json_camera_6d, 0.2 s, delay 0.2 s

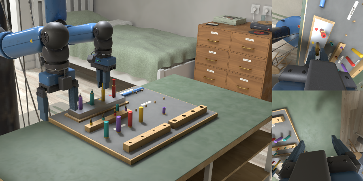R -225 59 1106, -2 93 36, -68 25 -69, 94. L -133 -23 1533, -3 93 36, 79 24 -56, 19. Base. Camera 1474, 3 -93 -36
{"right": {"position": [-0.225, 0.059, 1.106], "rotation": [0.735, 0.261, -0.626, -0.678, 0.250, -0.691], "gripper": 0.094}, "left": {"position": [-0.133, -0.023, 1.533], "rotation": [0.607, -0.271, 0.747, 0.794, 0.242, -0.557], "gripper": 0.019}, "base": [0.000, 0.000, 0.000]}

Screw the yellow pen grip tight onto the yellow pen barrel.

{"right": {"position": [-0.225, 0.059, 1.106], "rotation": [0.735, 0.262, -0.626, -0.678, 0.250, -0.691], "gripper": 0.094}, "left": {"position": [-0.133, -0.023, 1.533], "rotation": [0.251, -0.342, 0.906, 0.968, 0.111, -0.226], "gripper": 0.007}, "base": [0.000, 0.000, 0.000]}
